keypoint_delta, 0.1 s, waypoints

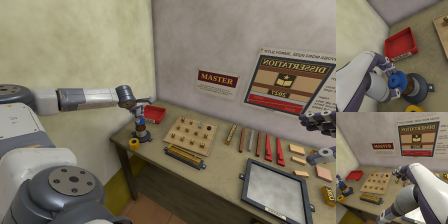R 282 212 209, -62 67 40, 50 -6 87, 96, tips 15 -12 123, 21 106 124, 4 106 125, -13 107 122, -28 104 102. L -152 494 619, 0 100 0, -6 0 -100, 31, tips 15 -22 124, 24 -68 126, 6 -68 126, -10 -40 66, -21 -39 59. Camera 626, 0 59 81, 100 0 0

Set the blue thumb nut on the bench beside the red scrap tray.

R500500500500500500499500500 L500500500502500522499500478t500494500i500508500m501508500r500500500l500500500
